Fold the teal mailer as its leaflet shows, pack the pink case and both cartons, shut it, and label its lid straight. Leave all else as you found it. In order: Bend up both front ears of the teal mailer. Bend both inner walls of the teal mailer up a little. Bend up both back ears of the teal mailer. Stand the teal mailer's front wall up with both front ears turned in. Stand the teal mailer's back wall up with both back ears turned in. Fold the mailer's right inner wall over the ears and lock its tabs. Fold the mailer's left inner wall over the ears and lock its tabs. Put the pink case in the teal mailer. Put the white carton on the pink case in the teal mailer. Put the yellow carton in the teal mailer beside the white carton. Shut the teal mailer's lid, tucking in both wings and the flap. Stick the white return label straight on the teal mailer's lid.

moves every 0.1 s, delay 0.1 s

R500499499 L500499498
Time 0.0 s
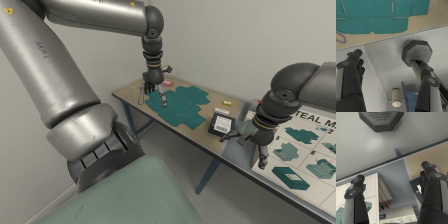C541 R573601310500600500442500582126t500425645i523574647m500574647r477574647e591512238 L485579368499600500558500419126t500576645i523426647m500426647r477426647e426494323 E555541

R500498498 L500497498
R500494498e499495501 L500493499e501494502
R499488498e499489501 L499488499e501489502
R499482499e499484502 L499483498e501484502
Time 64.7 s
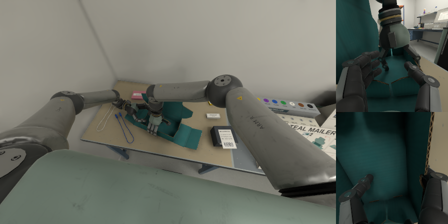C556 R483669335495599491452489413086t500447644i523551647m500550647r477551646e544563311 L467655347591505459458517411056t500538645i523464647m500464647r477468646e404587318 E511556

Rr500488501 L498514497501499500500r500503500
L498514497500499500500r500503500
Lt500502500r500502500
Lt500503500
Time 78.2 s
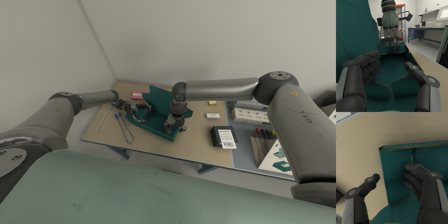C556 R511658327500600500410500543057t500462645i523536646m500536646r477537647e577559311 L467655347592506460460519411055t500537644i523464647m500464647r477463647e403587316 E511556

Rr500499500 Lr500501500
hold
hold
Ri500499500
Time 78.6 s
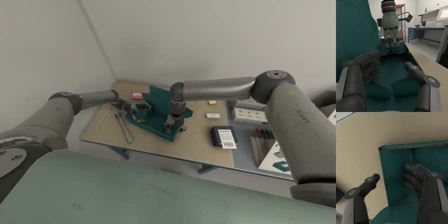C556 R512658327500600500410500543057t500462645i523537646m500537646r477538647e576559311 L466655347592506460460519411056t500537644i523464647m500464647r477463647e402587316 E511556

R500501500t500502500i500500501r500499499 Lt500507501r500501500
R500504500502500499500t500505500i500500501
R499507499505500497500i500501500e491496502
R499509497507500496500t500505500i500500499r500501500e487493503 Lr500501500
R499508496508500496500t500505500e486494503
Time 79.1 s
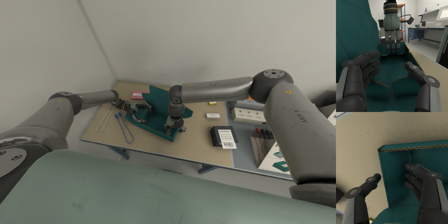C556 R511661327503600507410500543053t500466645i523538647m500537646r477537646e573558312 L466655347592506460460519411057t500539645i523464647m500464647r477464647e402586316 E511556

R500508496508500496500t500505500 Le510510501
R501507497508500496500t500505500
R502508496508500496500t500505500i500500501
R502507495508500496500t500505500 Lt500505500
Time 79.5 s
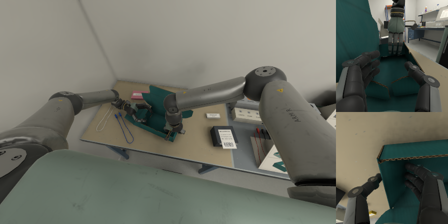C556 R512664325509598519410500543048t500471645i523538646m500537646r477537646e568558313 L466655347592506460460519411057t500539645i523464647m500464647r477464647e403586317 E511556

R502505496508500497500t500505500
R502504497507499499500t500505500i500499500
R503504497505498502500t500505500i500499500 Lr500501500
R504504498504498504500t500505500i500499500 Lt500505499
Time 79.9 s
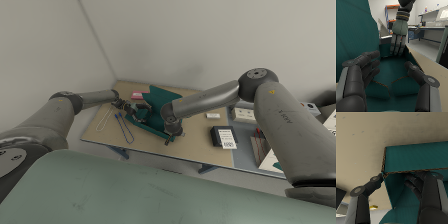C556 R513665324510595529409497542043t500476645i523539647m500537646r477537646e567559313 L467655347592506460460519411057t500538645i523464647m500464647r477464647e403586317 E511556

R505503498503498505500t500505500i500499500
R504502498502498506500t500505500i500499500e524507496
R503501499502498506500t500505500i500499500e525508495 Lt500505500
R503500499503498506500t500505500i500499500
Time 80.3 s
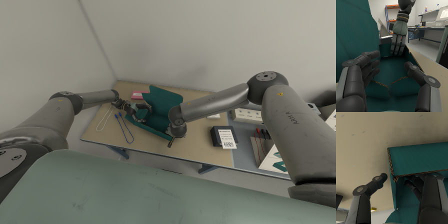C556 R514666323501594533409487539038t500482645i523540647m500537647r477537646e576562311 L466655347592506460460519411056t500538644i523464647m500464647r477464647e403587317 E511556

R502500499503498505500t500505500i500499500
R502500500502498504500t500505500i500500499
R501500500t500505500
Rt500505500m500499500
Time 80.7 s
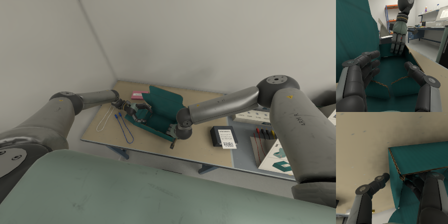C556 R514666323494593536409480536033t500487645i523542646m500538647r477537646e581563310 L466655347592506460460519411056t500538644i523464647m500464647r477464647e403587317 E511556

Rt500505500m500499500
Rt500505500m500499500 Lt500505501
Rt500501500i500499501
R498501501t500511494i500492500m500493499r500493499
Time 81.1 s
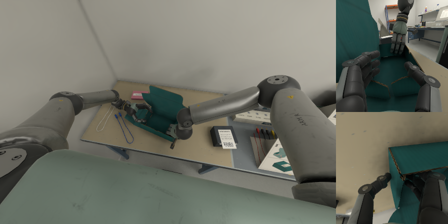C556 R514666323494593536409480536030t500490645i523542646m500538647r477537646e581563310 L466655347592506460460519411056t500538645i523464647m500464647r477464647e403587317 E511556

R496501502t500522487i500485499m500485498r500486498
R496501502t500530480i500480497m500480496r500482497
R496500502499500500500i500485498m500485497
Rt500528482i500486497m500485496r500487497
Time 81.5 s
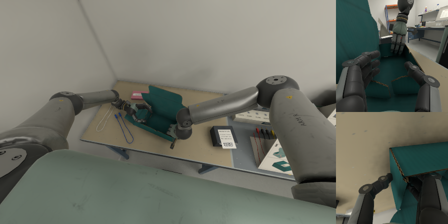C556 R514667323495593535409482536016t500496642i523532646m500530646r477528645e580563310 L466655347591506460460519411056t500538645i523464647m500464647r477464646e402587317 E511556

R493499503500500499500t500526484m500486497
R493499503
R493499503500500500500
R493499503499500500500i500490498
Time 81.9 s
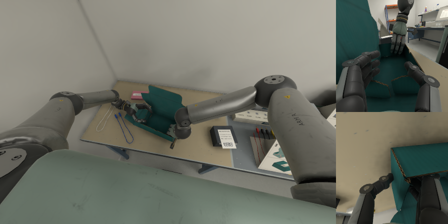C556 R515667323497594535408484536014t500497642i523531646m500529646r477527645e579563311 L466655347591506460460519411056t500538645i523464647m500464647r477464646e403587317 E511556

hold
Lt500504500
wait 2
R495499502500500500500 L504501493505503500500r500500501
R497499501500499500500 L510489490510506501500
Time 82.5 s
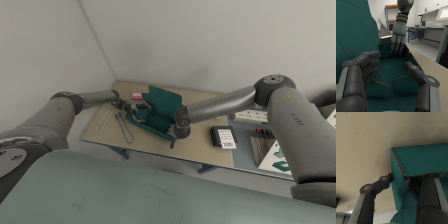C556 R515667323498594534408485536014t500497642i523531646m500528646r477526645e578563311 L466655347591507460459520411056t500538645i523464647m500464647r477464646e401585317 E511556

R500499500t500522486i500489497m500487497r500488497 L513481489513508500500
R505499497500500499500t500519489i500486497m500484496r500484496 L514478487516509501500t500501500r500500499
R508500494i500485496m500483496 L514480485517509503500t500498500r500500499
R507500495500500499500 L513483486516509503500t500497500
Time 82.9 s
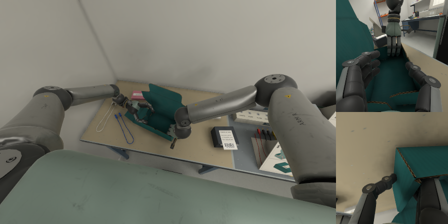C556 R516667322499594534407486535006t500503640i523530646m500527646r477525645e580562308 L472648340585519451448536423059t500541645i523464647m500464647r477464647e395576314 E511556

R504500498499500497500 L512486488516509503500
R500500500498501495500 L512489490516509503500
R499500500497501494500 L512490491516509503500
R499499499497501494500 L512491492516509503500
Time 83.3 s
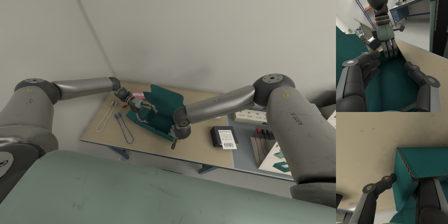C556 R517667321504595532407492536006t500503641i523529646m500527646r477524645e575562310 L477643336577536447436550442057t500539645i523464647m500464647r477464646e391568315 E511556

R500499499498501495500t500520488i500484496m500484495r500486496 L513493493517509503500
R500499499498501495500 L514495494516509503500
R500499499498501494500e479495503 L515496496516509504500
R500500499498501494500e477492503 L515497497516508504500
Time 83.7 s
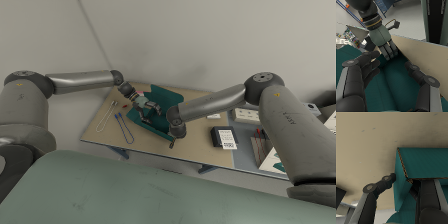C556 R517667321512595528407501538006t500502642i523529646m500526646r477524645e568561311 L482641334567552448427559465057t500539645i523464647m500464647r477464646e392562317 E511556

L514498497516508503500
R500499499 L514499498516509503500
R501499499 L516500499516509503500e512487510
L517501500516509503500
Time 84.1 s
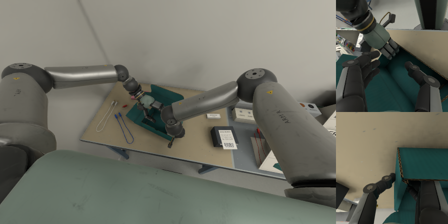C556 R517666321516595527408505538006t500502642i523529646m500526646r477523645e565559312 L488640334558568454421561490057t500539645i523464647m500464647r477464646e396557319 E511556

L516503500516509503500
R500500499500500499500 L516504501516508503500
L516505503517508503500
L517506504517509503500
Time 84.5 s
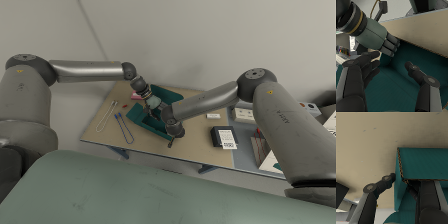C556 R517666321517595527408505538006t500502642i523529646m500526646r477523645e564559312 L495642335549580465419556516057t500539645i523464647m500464647r477464646e401554323 E511556

L518506504516509503500
L519507504516509504500
L518508504516508504500
L518509504516508503500
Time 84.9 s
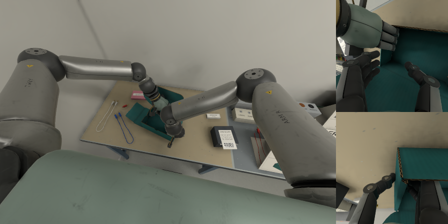C556 R516666321517595527408505538006t500502642i523529646m500526646r477523645e564559311 L502646338540589480420545540057t500539645i523464647m500464647r477464646e409552327 E511556

L519516501512506502500
L518522499507503501500
Rt500520488r500486496 L511522498
L504516499501500500500e508508502
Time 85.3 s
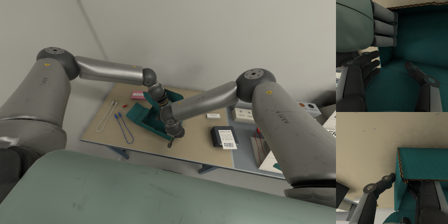C556 R516666321516595527408505538006t500502642i523529646m500526646r477523645e564559312 L509654339537592490423536552057t500539645i523464647m500464647r477464646e417556330 E511556

L500509498e504503501
hold
Rt500521487i500484495m500483495r500485495 Li500499500m500501500
hold
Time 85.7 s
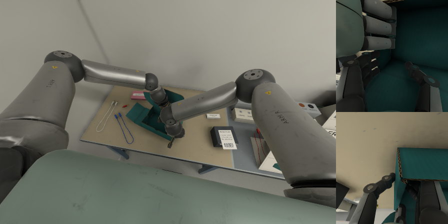C556 R517667321517595526408506538006t500502643i523528646m500525646r477523645e564560312 L510657339538592490423537552058t500539645i523464647m500463647r477464646e418557330 E511556

L500503499
R500500499500500500500e497498500 L498508500m500502500
R500501499499500499500e493494501 L496514501501500501500i500499500
R499502499499500498500e489494501 L494517501m500504501
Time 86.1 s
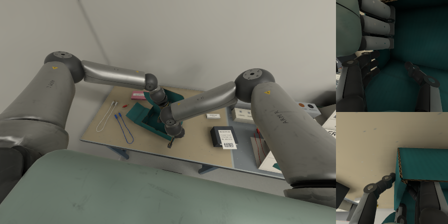C556 R517667322518595526408507538004t500503643i523526645m500524646r477521645e562558312 L509658340539592490424538553063t500539645i523464647m500458645r477464646e417558330 E511556

R499503500499500498500e490495501 L494520501m500508502
R499505500499500498500 L495522500m500512503
R499506500499500498500 L495523499m500517503
L497521498m500524503
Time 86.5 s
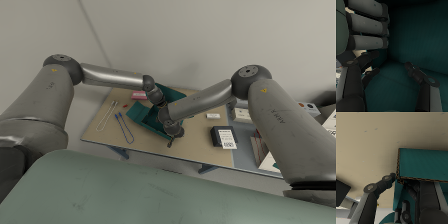C556 R517668322521594525408510538004t500502643i523526645m500523645r477520645e559557313 L508661342542590489425541552077t500539645i523463646m500444645r477464646e415560330 E511556

R498505500499500500500t500526480i500487497m500486496r500490497 Lm500531502
Lm500538501
Lm500543500
Lt500499500m500548499
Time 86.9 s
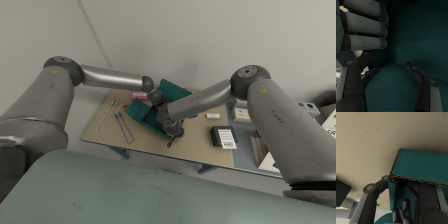C556 R517668322521595525408510539004t500501643i523526645m500523645r477519645e559557313 L508661342543590488426542552080t500539645i523463646m500441645r477464646e414560330 E511556

Lm500551497
L496516497m500554495
Lm500555493
Lm500553491
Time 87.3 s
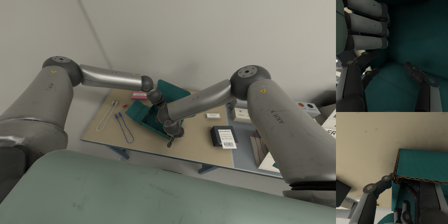C556 R517668323521595525408510539004t500502642i523527645m500524646r477521645e559557313 L508660342544589488426543552071t500538645i523463646m500449646r477464646e414560330 E511556

R499504500t500525482r500488496 Lm500551491
L495521499m500548490
L491521501
L489522502
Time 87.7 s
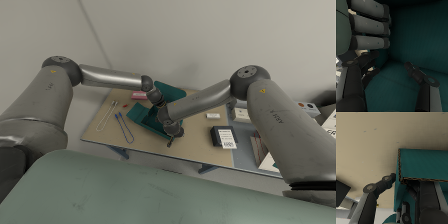C556 R517668323521595525408510538004t500503642i523527645m500524646r477522645e559557314 L505662342542590488425541552048t500538645i523463646m500472645r477464646e413560330 E511556

Rt500523484i500485496m500484495r500486495 L494515501m500515497
L495503501i500501500m500478506
L495501499m500470508
L497501499i500503500m500475505
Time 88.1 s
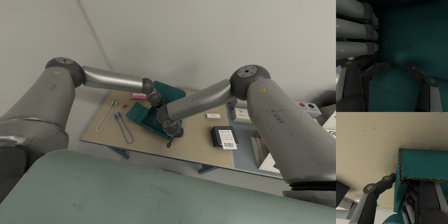C556 R516668322521595525408510538004t500503642i523527646m500525646r477522645e559557312 L504666342538592490423537552043t500538645i523460646m500477645r477464646e415561329 E511556

Li500505500
Lm500494501
Li500506500
Rt500517489i500488497m500487496r500489496 Li500507500
R500503499500501501500t500506497i500496499m500496499r500496499 L498497499i500507500
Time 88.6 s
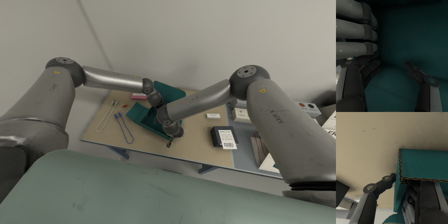C556 R516668322521595525408510538004t500503642i523527646m500525646r477522645e558557312 L503666342537592491423536552056t500538645i523461647m500464647r477464646e415561329 E511556

R499502499501502502500t500499500i500501500m500501500r500500501 L498493500i500507500
R500501500501502502500r500501500 L498490501
R499501501501502503500t500499500i500501500m500501500 L499489501
R499500501502502503500i500501500m500501500r500501499 L500489500i500498500
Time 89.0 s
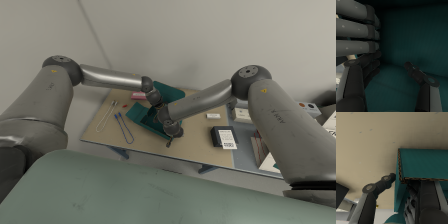C556 R515668322518595526409506540008t500501642i523529646m500526646r477524646e560557312 L502663343537592491423536552056t500538645i523468647m500464647r477464646e414559329 E511556

R498499500502502503500t500499499i500502500m500502500r500502500 L502488499500501500500i500496500
R498498500501502503500t500499499i500501500 L504487498
R499498500501502503500 L506487496500502500500e506490503
R499498500502502503500i500499500 L508487495500502500500e508491504
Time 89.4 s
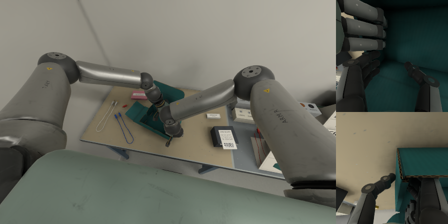C556 R514667323514595527410501543011t500500642i523530646m500528646r477526646e562557312 L504658342537592490424536554056t500538645i523464647m500464647r477464646e414556329 E511556

R498498500502502503500i500498500m500499500 L509487494500502500500
R498498500502502503500m500498500r500499500 L509487494500502500500
R498498500501502503500i500497500m500497500 L508487495500502500500
R499499500501501502500i500497500m500497500r500498500 L505492496
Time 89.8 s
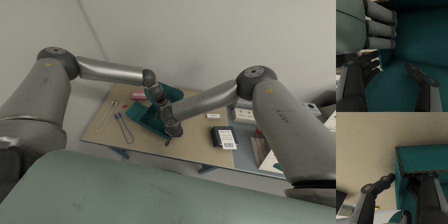C556 R513667323511595529411496546010t500499642i523528646m500527646r477525646e564557312 L507652340537592489425536556056t500538645i523464647m500464647r477464646e416553330 E511556

Ri500497500m500497500
Rt500501500i500497500m500497500
hold
Ri500498500m500497500
Ri500498500
R502499497i500497500
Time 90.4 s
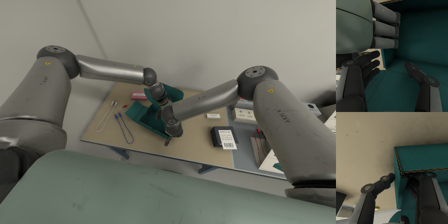C556 R513667324510595530411495546008t500499642i523525646m500524647r477524646e564557312 L508652340537592489426536556056t500538645i523464647m500464647r477464646e416553330 E511556

Rm500497499 L501499498
hold
Rt500502499i500498499
Rr500499500
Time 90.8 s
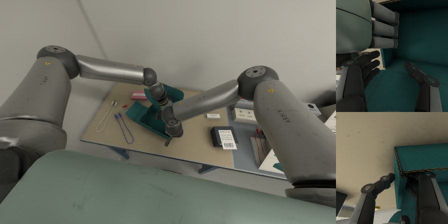C556 R513667323510595530411495546007t500499642i523524646m500523646r477524646e564557312 L508652340537592489426536556056t500538645i523464647m500464647r477464646e416553330 E511556

Ri500498499r500498500
R501499498t500495503i500501501m500500501r500499501 L497506500
Ri500502501r500497501 L490518501500501501500
R502500499t500495502r500496501 L480519505499500501500
R504500501500499500500t500497501r500495500 L468503512498498501500
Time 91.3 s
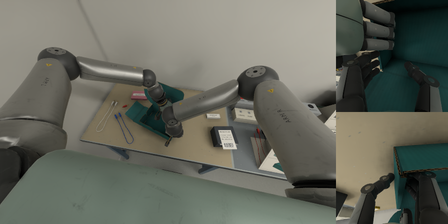C556 R513667323510595530411495546010t500496644i523525646m500524647r477523647e565557312 L504657340536593488426536556056t500538645i523464647m500464647r477464646e414556329 E511556

R508499502500498500500t500499500m500498499r500499500 L461490515498496502500
R515499505500497500500t500511495i500494499m500493498r500494498 L459486515498495503500e477487490
R517499506500495501500t500522487i500487496m500486495r500489495 L465485516498493502500e480487492
R520499507500494500500t500529480i500482495m500482494r500483494 L469485514498492502500
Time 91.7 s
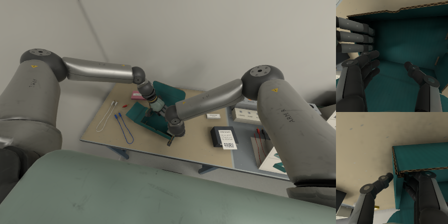C556 R518667325509595530409496542006t500497644i523523646m500521646r477520646e571556311 L488653347534593487421536550056t500538645i523463647m500464647r477464646e404551324 E511556

R523500509500494500500t500526482i500486495m500483494r500483494 L470485513498492502500
R523500509500494500500m500483494 L469486510498491502500
R523499509500494500500 L468487508498491502500
R522499509500494500500e523492495 L468490506498492502500
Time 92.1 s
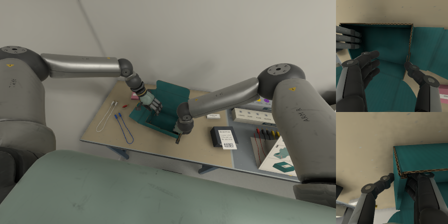C556 R526667329506595531406495533003t500499643i523521645m500520646r477519646e582553309 L474647353534594489414535538056t500538645i523463647m500464647r477464646e394548319 E511556

R521499509500494500500e521492495 L466496507498492502500
R517499507500495500500e518495495 L466506507498493501500
R514500505500496500500 L465515507499495500500
R510500504500497500500e513503496 L463522508500497500500
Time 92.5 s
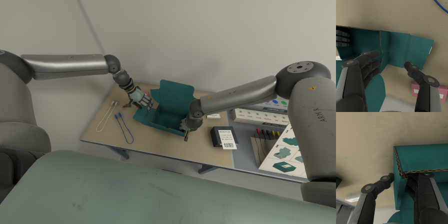C556 R535668333504595531403495525003t500499643i523521645m500520646r477519646e590552307 L459649357533594490410535527056t500538645i523463647m500464647r477464646e387549314 E511556

R506500501e510505496 L468529507e495513497
R503498500 L480536505e505514504
R502499500500500500500 L493536502e510515509
L500528499500500498500e507516505
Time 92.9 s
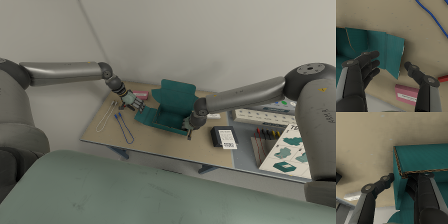C556 R537666334503595531403495523003t500499642i523521645m500520646r477519646e593551306 L447662360534594490410535525056t500538645i523463647m500464647r477464646e388554314 E511556

L506514498500500495500e503512502
L513504495499500493500e502508501
L517494493498500493500e502502502
Rt500524484i500486495m500483494 L517485493499500495500
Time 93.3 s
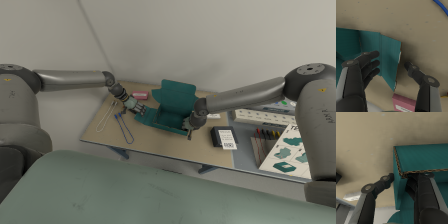C556 R537667334503595531403495523003t500499643i523521645m500520646r477519646e593552306 L451667358541590488413543525056t500538645i523463647m500464647r477464646e388557313 E511556

L516475495
L517466495500500501500
L521462493500500503500
L526465491501500504500
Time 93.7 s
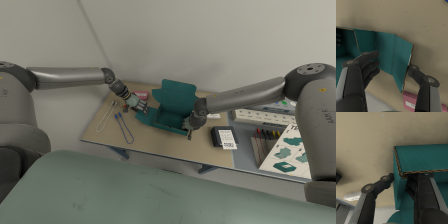C556 R537667334503595531403495523003t500499643i523521645m500519646r477519646e593551306 L458656356542590488414544524057t500538645i523463647m500464647r477464646e387552313 E511556

L531470490501500504500
L535475489501500504500t500499499
L538481488501500504500e522489516
L541487488501500504500
